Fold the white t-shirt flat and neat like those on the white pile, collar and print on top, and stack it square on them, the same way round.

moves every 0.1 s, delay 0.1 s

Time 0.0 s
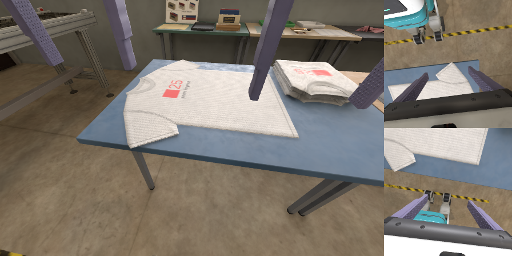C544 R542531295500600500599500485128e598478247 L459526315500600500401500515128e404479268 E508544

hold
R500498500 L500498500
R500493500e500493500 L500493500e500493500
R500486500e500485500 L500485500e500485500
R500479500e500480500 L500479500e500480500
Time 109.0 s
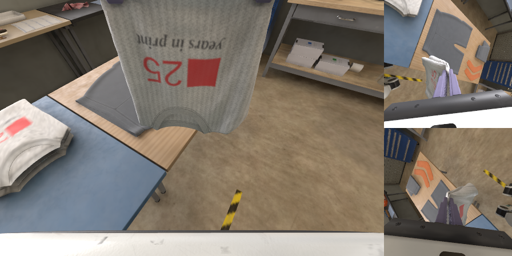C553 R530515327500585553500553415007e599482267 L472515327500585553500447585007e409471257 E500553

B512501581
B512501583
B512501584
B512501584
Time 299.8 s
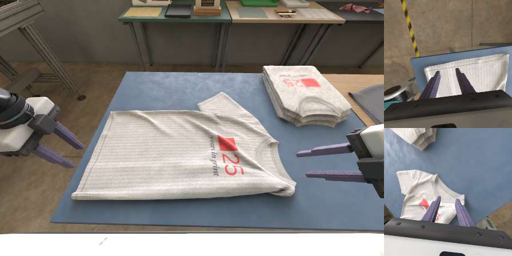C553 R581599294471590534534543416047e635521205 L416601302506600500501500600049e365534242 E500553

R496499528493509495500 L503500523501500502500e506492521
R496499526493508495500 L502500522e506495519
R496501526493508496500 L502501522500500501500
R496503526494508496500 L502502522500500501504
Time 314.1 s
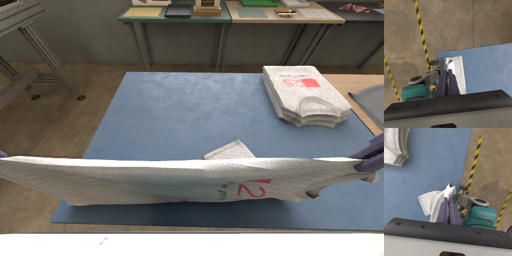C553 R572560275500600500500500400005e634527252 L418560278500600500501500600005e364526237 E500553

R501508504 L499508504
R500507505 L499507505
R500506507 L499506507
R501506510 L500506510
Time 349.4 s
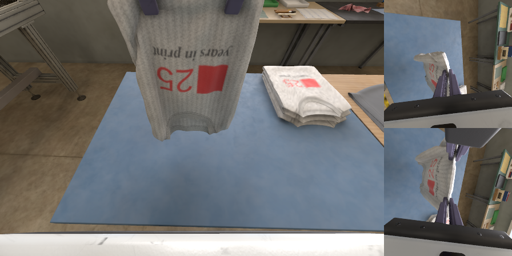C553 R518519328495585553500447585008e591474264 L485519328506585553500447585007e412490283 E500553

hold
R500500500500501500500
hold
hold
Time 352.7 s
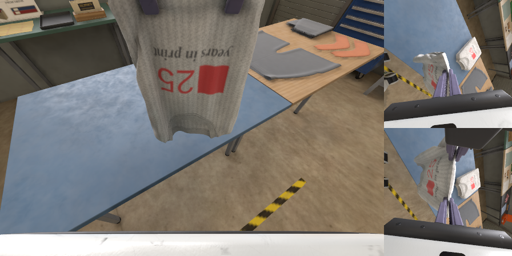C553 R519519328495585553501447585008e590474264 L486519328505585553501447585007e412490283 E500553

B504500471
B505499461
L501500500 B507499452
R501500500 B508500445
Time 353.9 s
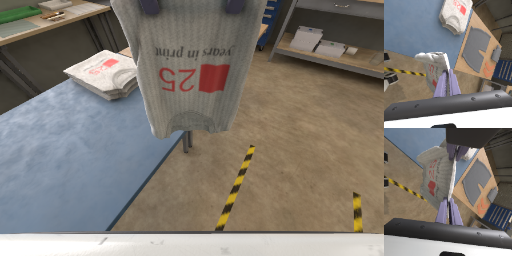C553 R519519328495585553501447585008e591473263 L486519328506585553501447585007e413489283 E500553

B511499424
B510499429
B510499434
B509500440
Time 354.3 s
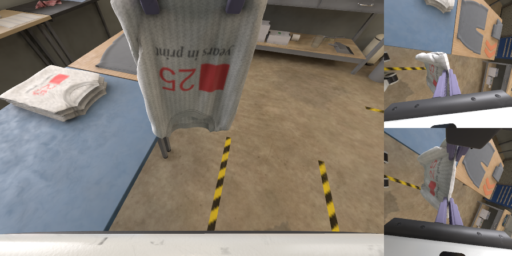C553 R519519328495585553501447585008e590473263 L486519328505585553501447585007e413489283 E500553

B508500447
R499500500 B506500455
B505499464
B504500473
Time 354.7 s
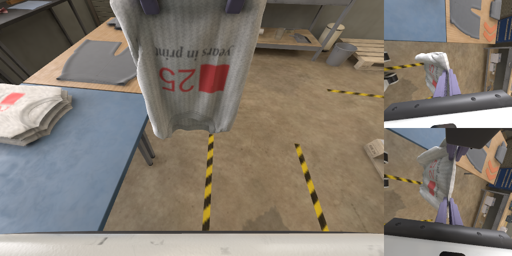C553 R519519328495585553501447585008e590473263 L486519328505585553501447585007e413489283 E500553

R499499500 B503500483
L498500500 B501500492
R499500500 B504500499
B512500501
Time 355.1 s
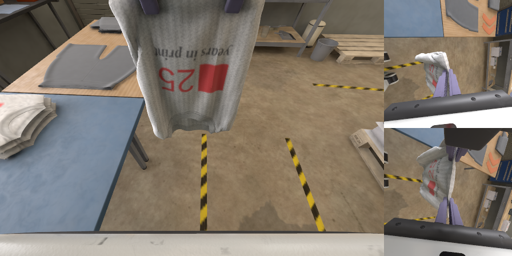C553 R519519328495585553501447585008e590473263 L486519328505585553501447585007e413490283 E500553

B523500500
B533500500
R500501502 B542500500
B550500501
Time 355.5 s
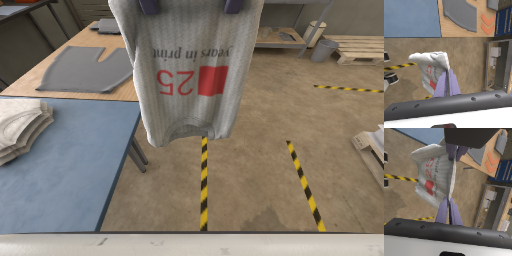C553 R518519328495585553501447585008e590473263 L485519328506585553501447585007e412490283 E500553

B556500501
L500500501 B560500501
B564500500
B567500500
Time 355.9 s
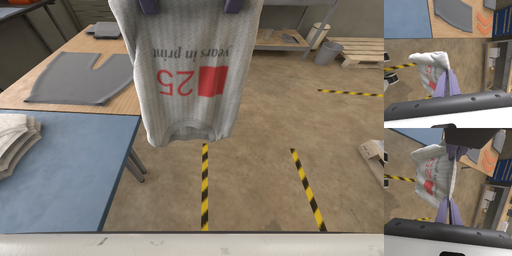C553 R518519328495585553501447585008e590473263 L485519328506585553501447585007e412490283 E500553

B568500501
B567500501
B565500501
B562500501
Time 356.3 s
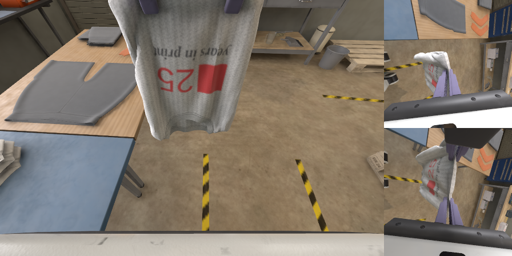C553 R518519328495585553501447585008e590473263 L485519328506585553501447585007e412490283 E500553

B557500501
B550500500
B542500500
B534500500
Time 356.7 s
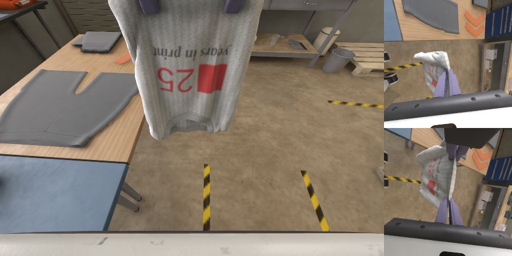C553 R518519328495585553501447585008e590473263 L485519328506585553501447585007e412490283 E500553

B526500501
B516500500
B507500500
B501500504
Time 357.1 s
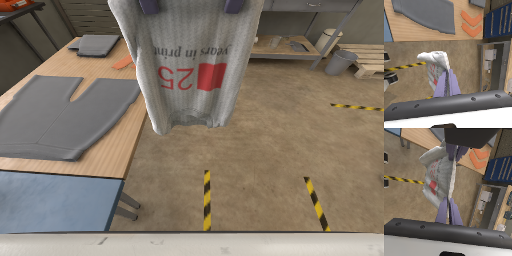C553 R518519328495585552501447585008e590473263 L485519328506585553501447585007e412490283 E500553

B501500510
B503500517
B505500524
R499500501 B505500531
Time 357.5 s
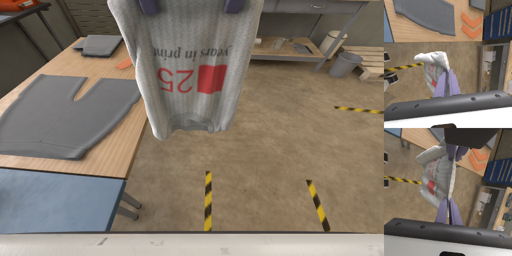C553 R518519328495585553501447585008e590473263 L485519328506585553501447585007e412490283 E500553

L499500500 B506500538
B508500545
L499500500 B509501550
B509501555
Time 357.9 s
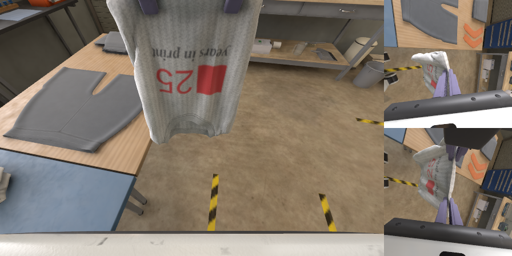C553 R518519328495585553501447585008e590473263 L485519328506585553501447585007e412490283 E500553

B510501561
R499499499 B511500566
R499500500500499500500 L499500500 B512500570
B512501574
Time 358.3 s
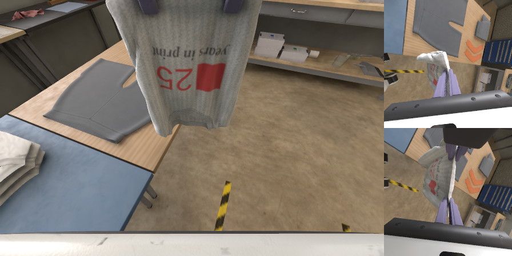C553 R518519328495585553501447585008e590473263 L485519328506585553501447585007e412490283 E500553

B512501577
B513501579
B514501581
B514501583
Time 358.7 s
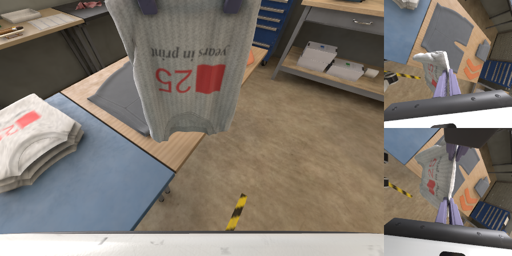C553 R518519328495585553500447585007e590473263 L485519328506585553501447585007e412490283 E500553

L499500500500499500500 B513501584
B513501584
B514501583
B514501582
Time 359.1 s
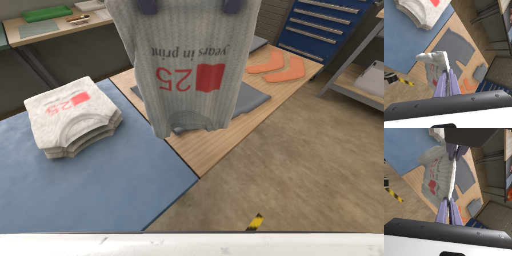C553 R518519328495585553500447585007e590473263 L485519328505585553500447585007e412490283 E500553

B513501580
B513501578
B512501575
B512501572
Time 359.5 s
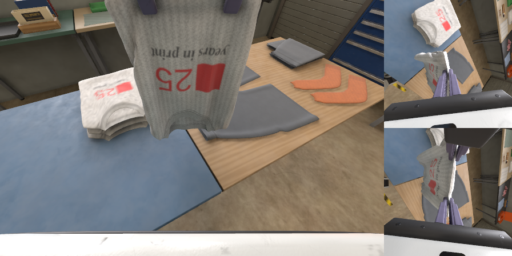C553 R518519328495585553500447585007e590473263 L485519328505585553500447585007e412490283 E500553

L501500500 B511501568
B510501563
B510500558
B509500553
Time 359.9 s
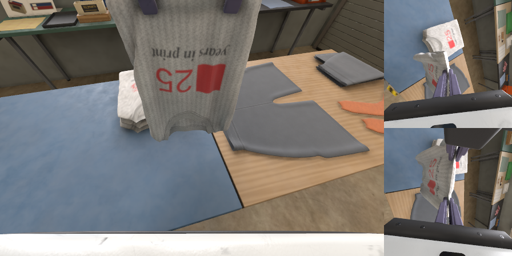C553 R518519328495585553500447585007e590473263 L485519328505585553500447585007e412490283 E500553

R501500500 B508500547
B506501541
B505500534
B505500528
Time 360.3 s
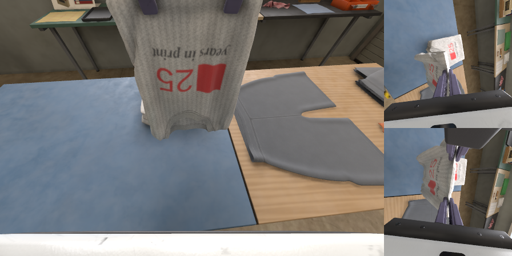C553 R518519328495585553500447585007e590473263 L485519328505585553500447585007e412490283 E500553

L501499500 B504500521
R501500500 B502500514
R501499500 L501500500
B504500501
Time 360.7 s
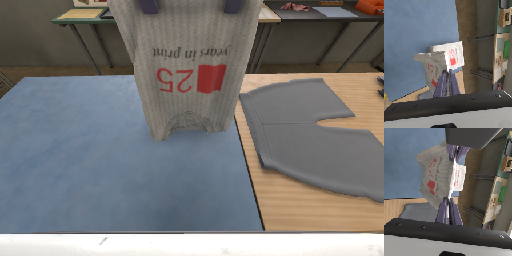C553 R518519328495585553500447585007e590473263 L485519328505585553500447585007e412490283 E500553

B511500500
R500501501 B514500500
hold
L500499499500501500500
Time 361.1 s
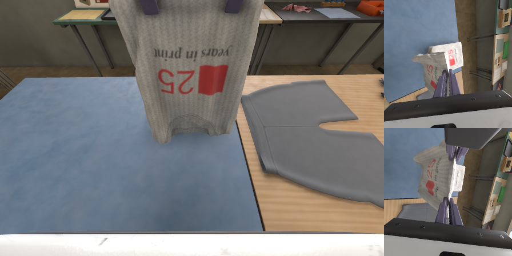C553 R518519328495585553500447585007e590473263 L485519328505585553500447585007e413490283 E500553

hold
L500499498500500500500
R500501502
hold
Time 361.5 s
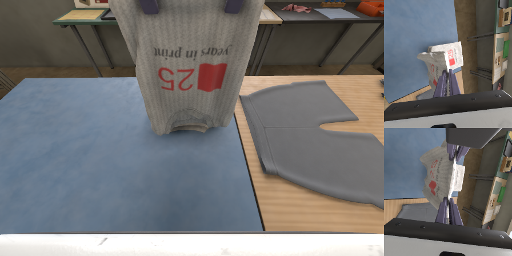C553 R518519328495585553500447585007e590473263 L485519328506585553501447585007e412490283 E500553

hold
hold
hold
hold
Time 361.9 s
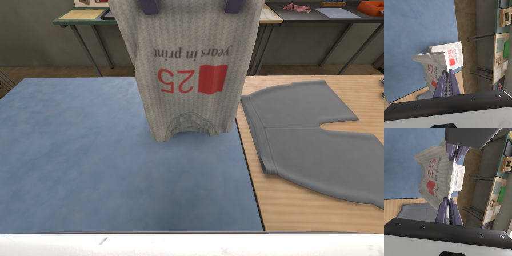C553 R518519328495585553500447585007e590473263 L485519328506585553501447585007e413490283 E500553

hold
hold
hold
hold
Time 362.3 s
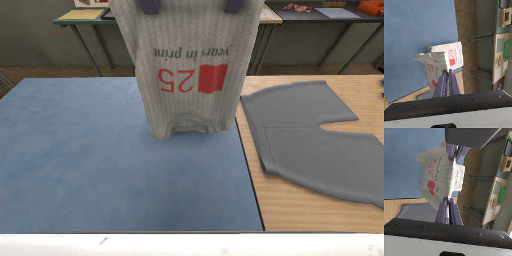C553 R518519328495585553500447585007e590473263 L485519328506585553501447585007e413490283 E500553

hold
hold
hold
hold
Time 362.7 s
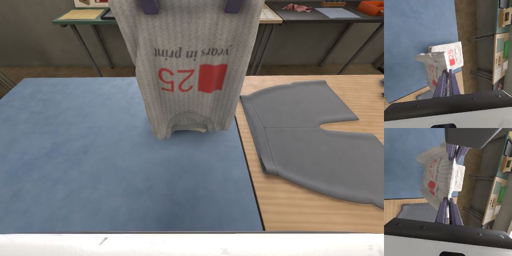C553 R518519328495585553500447585007e590473263 L485519328506585553501447585007e413490283 E500553

hold
hold
hold
hold
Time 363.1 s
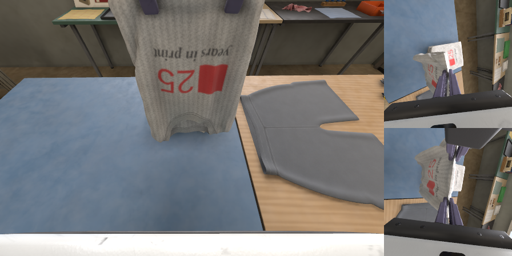C553 R518519328495585553500447585007e590473263 L485519328506585553501447585007e413490283 E500553

hold
hold
hold
hold
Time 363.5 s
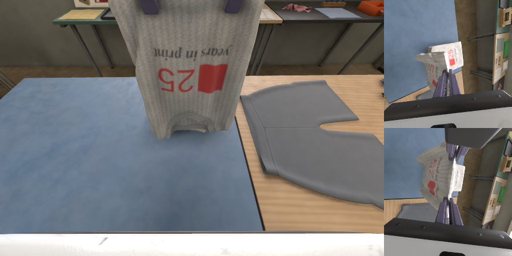C553 R518519328495585553500447585007e590473263 L485519328506585553501447585007e413490283 E500553

hold
hold
hold
hold
R500503500500499501500 L499502500500499501500
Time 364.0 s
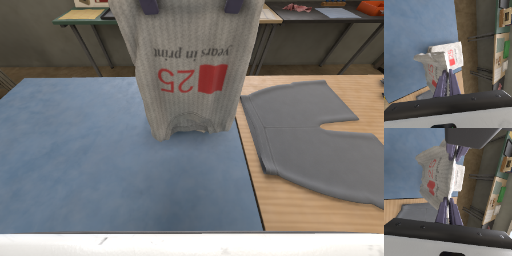C553 R518519328495585553500447585007e590473263 L485519328506585553501447585007e413490283 E500553

R499506500 L499505500500498501500
R499507500500499501500 L499507500
R498508501 L498508500500499500500
R498509501500499500500 L498509501
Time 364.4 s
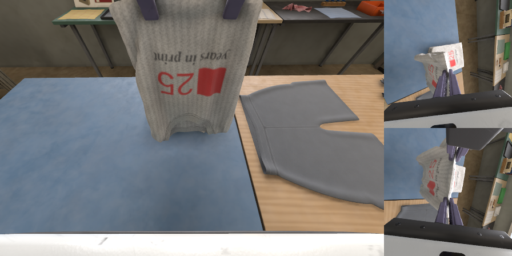C553 R518521328493585553500447585007e591474264 L485521328504585553500447585007e413490283 E500553

R498511501 L498510501
R498511502 L498511501500499500500
R498512503 L498512501
R498513504500499500500 L497514503500499499500
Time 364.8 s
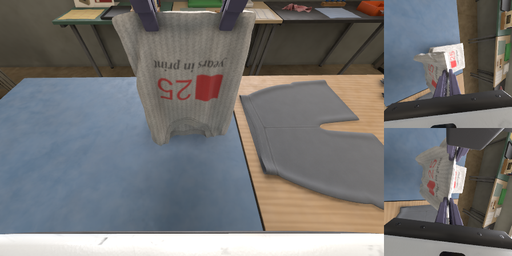C553 R517526329493585553499447585007e591475265 L484526328503585553499447585007e411492284 E500553

R497514505 L497514505
R497514508500499499500 L498514507
R498513509 L498513509
R499510512 L498510511
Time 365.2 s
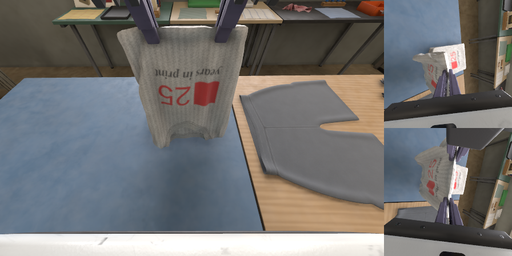C553 R516532332493585552497448585007e591476268 L483532331504585553498447585007e409495286 E500553

R499507513 L499507513
R499506516 L499505516
R500504519 L499505519
R500504520 L499505520e502503503
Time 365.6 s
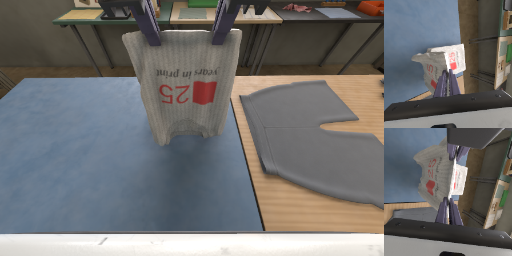C553 R516535338493585552497448585007e589478271 L483535337503585553498447585007e409498287 E500553

R499505520 L500504520e503501502
R499506520501500500500 L500505520
R499506520 L499506519
R499508519 L499508519501499500500
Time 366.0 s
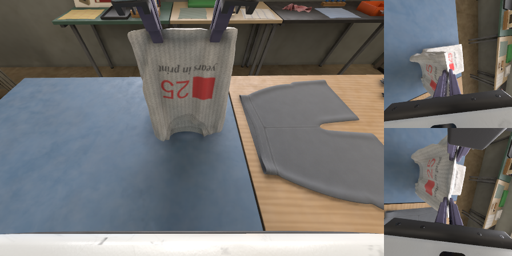C553 R515538347493585552497447585007e587481276 L482538346504585553498447585007e411500289 E500553

R499509518 L499509519
R500509518501500500500 L500509518
R500509518 L499510518501500500500
R499510518501500500500 L499510518
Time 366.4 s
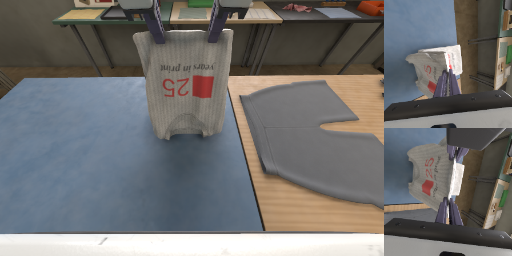C553 R515542355493585553497447585007e584484280 L482542354503585553497447585007e412503291 E500553

R499511518502500501500 L499511517
R499511517 L500510517501500500500
R500510516501500500500e494504506 L500510516502500499500
R500511515 L499511515
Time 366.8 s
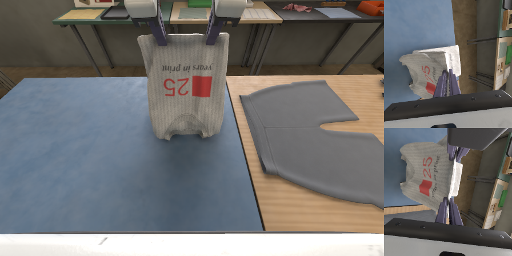C553 R515547363493584554498446584007e582487284 L482546362503584554497446584007e414506293 E500553

R499511515501500500500 L498511515501500500500
R499511515 L500511515
R499511514501500500500 L500511514501500500500
R499511513 L500511513
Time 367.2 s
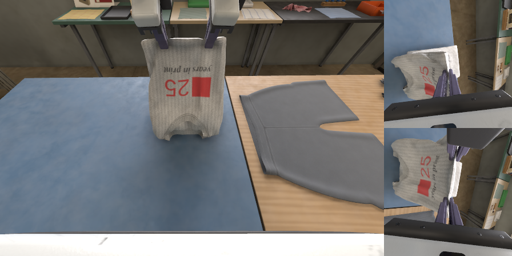C553 R515552369493584554498445584007e579490287 L482552368503584555497445584007e415509295 E500553

R500511512502500500500 L499511512501500500500
R500510512 L500510512
R500510511 L500510511501500500500
R500509510 L499510510e501503501
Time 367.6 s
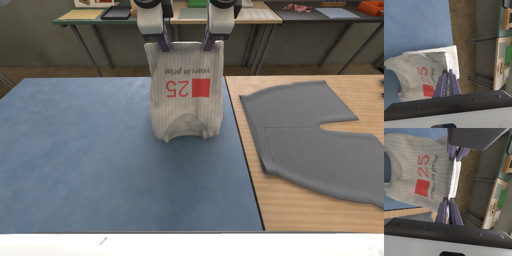C553 R514556375493583556498444583007e578493290 L482556374503583555498445583007e416512297 E500553

R499510509501500500500 L499509509501500500500e501502501
R499509509 L500508509
R500508508 L500508508501500500500
R500508507501500500500 L500508507
